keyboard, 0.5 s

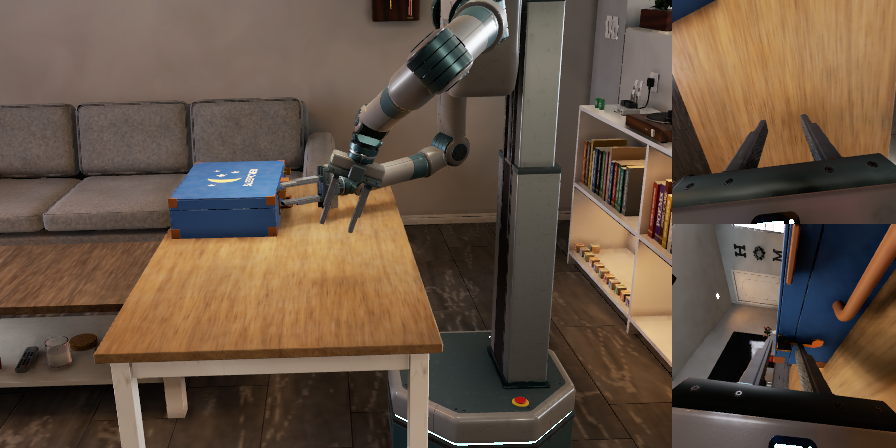R -162 599 2080, -86 -1 -51, 0 100 -2, 42. L -11 565 1701, -34 94 -1, 94 34 1, 60. Base. Camera 701, -1 32 95, 100 2 0

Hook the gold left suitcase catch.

R> d20 r1 w11 z3
